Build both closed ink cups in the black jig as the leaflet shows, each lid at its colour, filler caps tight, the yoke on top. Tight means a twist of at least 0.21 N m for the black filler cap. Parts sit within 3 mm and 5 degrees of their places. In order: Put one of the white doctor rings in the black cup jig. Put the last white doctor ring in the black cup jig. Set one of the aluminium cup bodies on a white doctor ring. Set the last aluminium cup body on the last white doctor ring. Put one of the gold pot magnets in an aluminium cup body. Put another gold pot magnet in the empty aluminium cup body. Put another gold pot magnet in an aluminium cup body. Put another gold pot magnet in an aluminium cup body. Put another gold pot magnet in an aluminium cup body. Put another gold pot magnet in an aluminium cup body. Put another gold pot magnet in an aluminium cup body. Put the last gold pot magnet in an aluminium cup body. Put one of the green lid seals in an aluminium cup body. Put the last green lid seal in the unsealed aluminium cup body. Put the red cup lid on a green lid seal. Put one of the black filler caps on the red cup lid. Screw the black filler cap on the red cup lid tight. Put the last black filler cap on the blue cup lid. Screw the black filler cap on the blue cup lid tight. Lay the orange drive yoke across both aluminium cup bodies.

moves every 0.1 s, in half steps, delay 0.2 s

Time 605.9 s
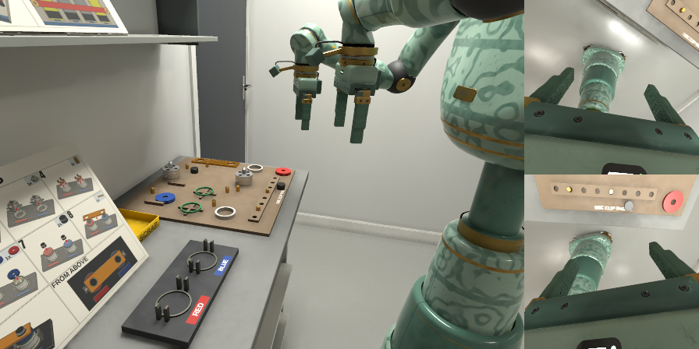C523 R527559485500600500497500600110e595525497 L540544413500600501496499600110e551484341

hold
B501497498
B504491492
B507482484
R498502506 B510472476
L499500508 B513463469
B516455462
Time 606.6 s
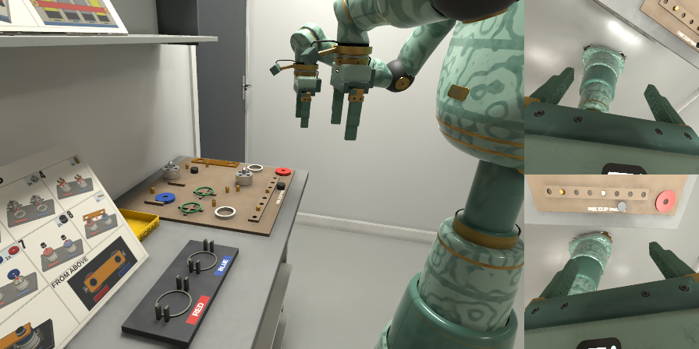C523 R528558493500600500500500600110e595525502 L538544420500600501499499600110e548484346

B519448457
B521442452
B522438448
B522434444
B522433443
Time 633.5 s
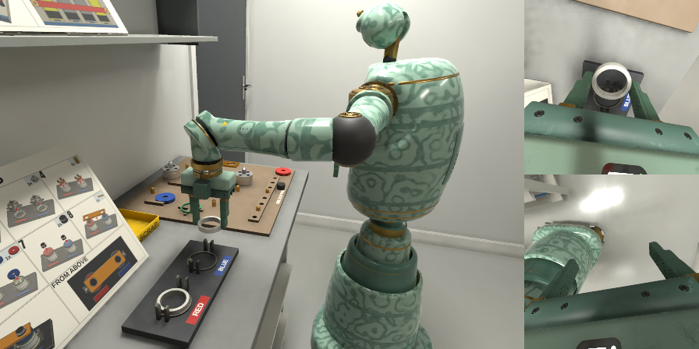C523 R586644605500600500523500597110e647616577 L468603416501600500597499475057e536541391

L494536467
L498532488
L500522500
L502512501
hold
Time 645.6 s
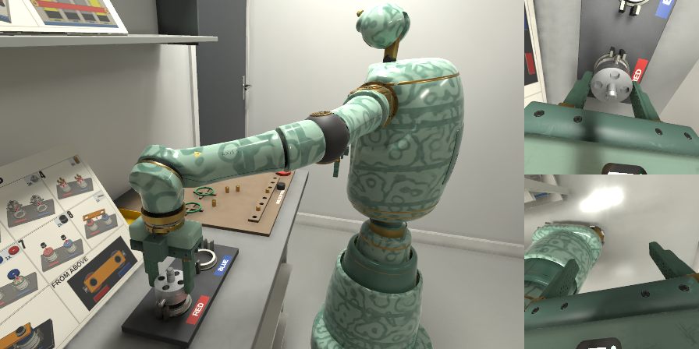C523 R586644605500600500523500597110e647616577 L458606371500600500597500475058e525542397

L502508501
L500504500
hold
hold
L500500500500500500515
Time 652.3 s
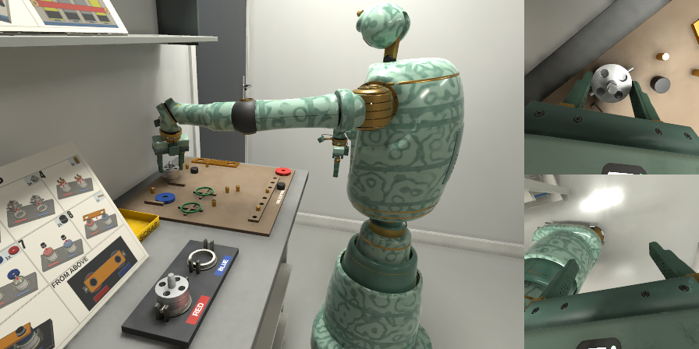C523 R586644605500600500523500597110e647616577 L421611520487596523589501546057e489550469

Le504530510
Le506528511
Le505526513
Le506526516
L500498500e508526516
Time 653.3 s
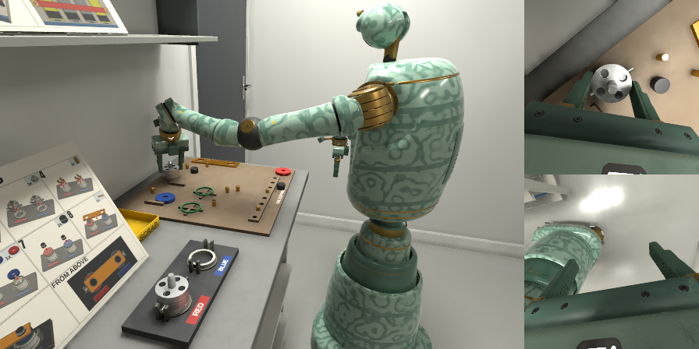C523 R586644605500600500523500597110e647616577 L421611520488596523589500546057e492563475

L500498500e510512528
L500496500e509510530
Le511506531
Le510504532
Le510500532
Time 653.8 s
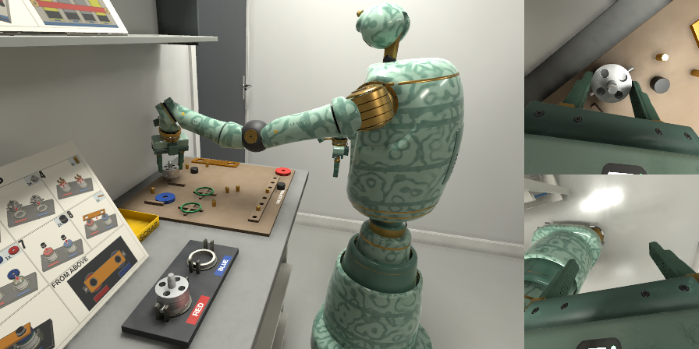C523 R586644605500600500523500597110e647616577 L421611520488596523589499546057e495567482

L500496500e509498530
Le509494530
L500496500499500502500e509492530
Le507490529
Le506488526
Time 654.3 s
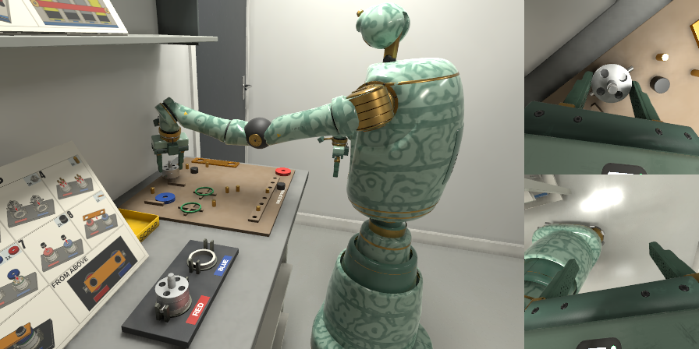C523 R586644605500600500523500597110e647616577 L421611520488597524589499546057e497567489

L500490500e503486523
L500474500500498500500e501484518
L502458494499490497500
L507450483499476493500
L511452474500466489500
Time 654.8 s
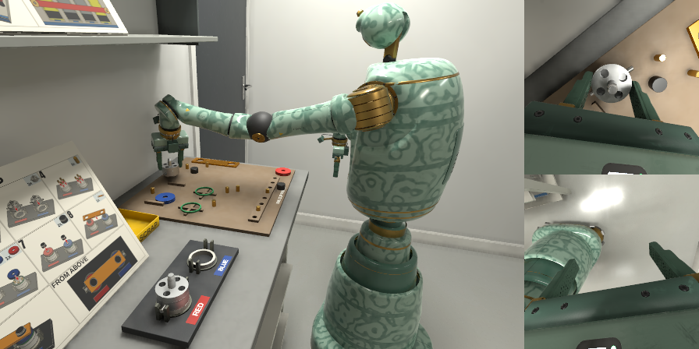C523 R586644605500600500523500597110e647616577 L421608520488597523588500547057e499564496

L516462463498462488500
L517472455498462488500
L521480450498462488500
L520486448498462490500
L522490448498462490500
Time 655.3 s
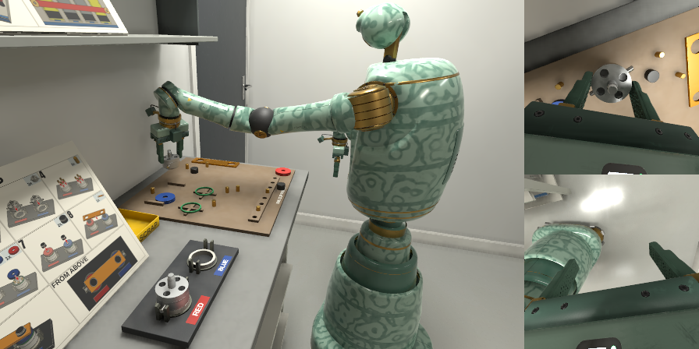C523 R586644605500600500523500597110e647616577 L424599513490598519572494569057e500562499

L521492446498460490500
L521494446498460490500
L521496446497462492500
L521498446497462492500
L521498446497462492500
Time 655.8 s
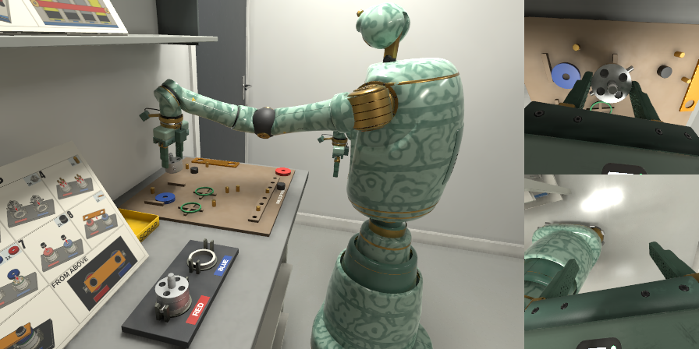C523 R586644605500600500523500597110e647616577 L430597498493599514540490591057e502562502

L521498446497462492500
L522498447495460491500
L522498448494460493500
L520496448496462494500
L521498446496462494500
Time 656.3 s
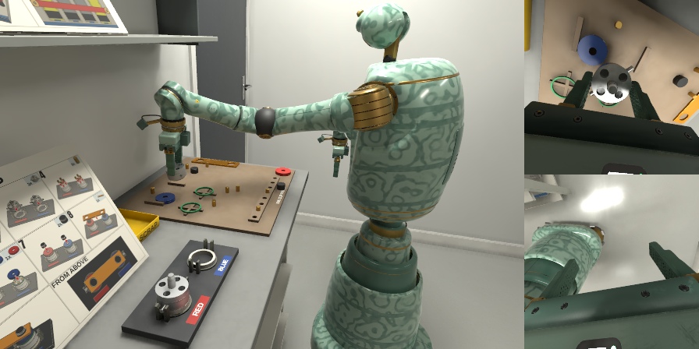C523 R586644605500600500523500597110e647616577 L435597484496600509506492599057e502563503

L521498446496462494500
L522498447495462496500
L520498448495460496500
L520498448493460495500
L521498446493462495500
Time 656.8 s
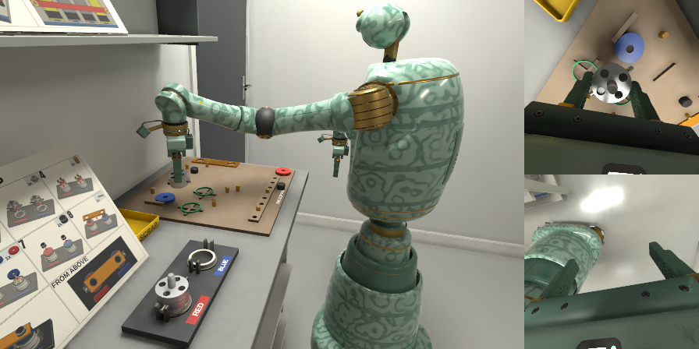C523 R586644605500600500523500597110e647616577 L440597471498600504471496596057e501563502

L522498447495462496500
L522498447494462498500
L520496448494462498500
L520498448493462497500e493508482
L520498448493460497500e493510480
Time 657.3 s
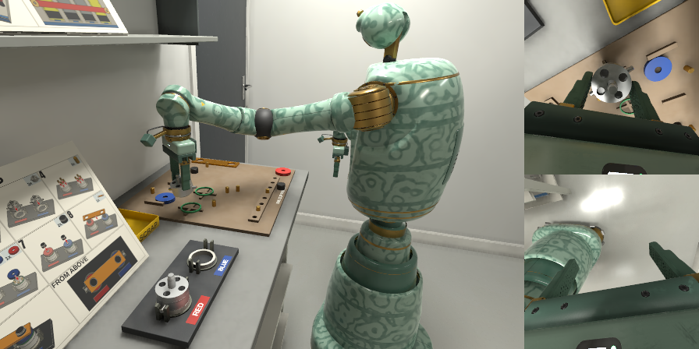C523 R586644605500600500523500597110e647616577 L445597457501600499440502580057e500563499

L522498447494460500500
L522498447494462500500
L522498447492462499500
L520498448492462499500
L520498448493462501500
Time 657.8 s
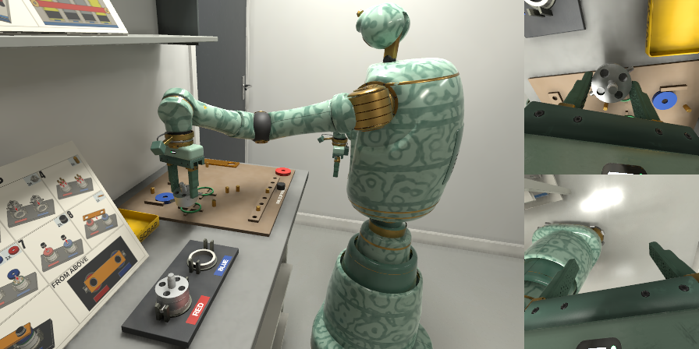C523 R586644605500600500523500597110e647616577 L451597443505600494416507554057e498564494

L521498446493462501500
L522498448491462501500
L522496448491462501500
L522498448490462502500
L521498446490462502500
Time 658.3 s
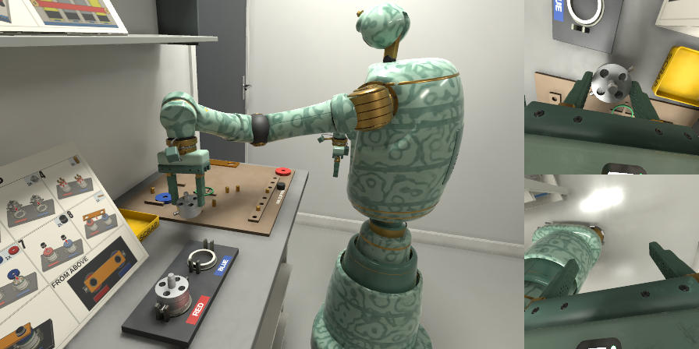C523 R586644605500600500523500597110e647616577 L456597430508599489403510521057e496565489

L521498446490462502500
L521496446492462503500
L522498448490462504500
L522498448490462504500
L522502448490462504500e499512467
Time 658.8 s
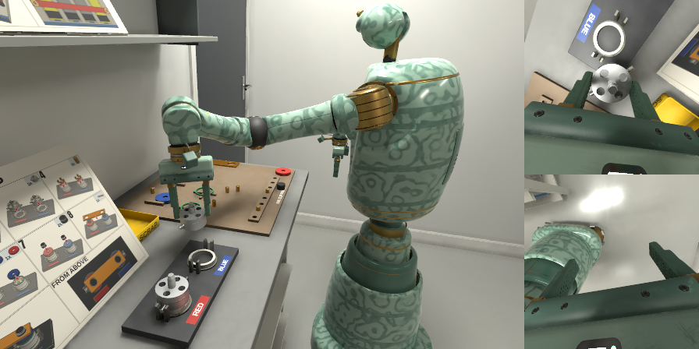C523 R586644605500600500523500597110e647616577 L461597415510598484401508486057e494565482

L522504448491464505500
L517512455491466505500
L512522472492472503500
L505524487493482501500
L502518496
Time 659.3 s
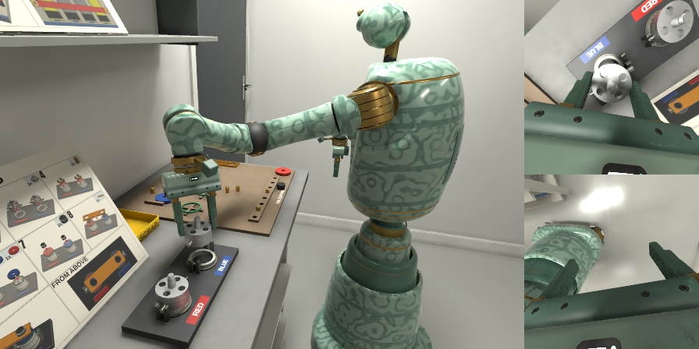C523 R586644605500600500523500597110e647616576 L466599403513597479411502454057e493567474

L501510498
hold
hold
hold
L506502502501500498500
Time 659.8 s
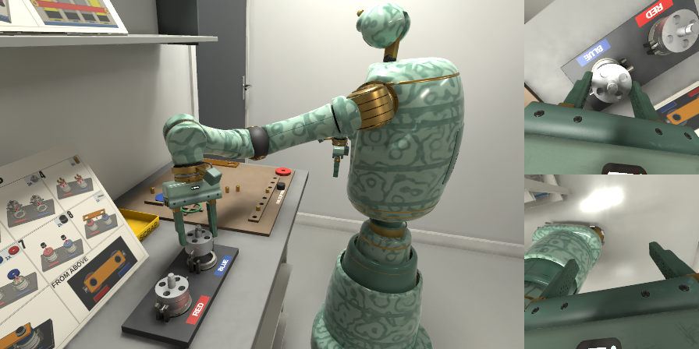C523 R586644605500600500523500597110e647616576 L466603402513597478414500450057e494570473

L508506501
L508504501503498499500
hold
hold
hold
L500500500
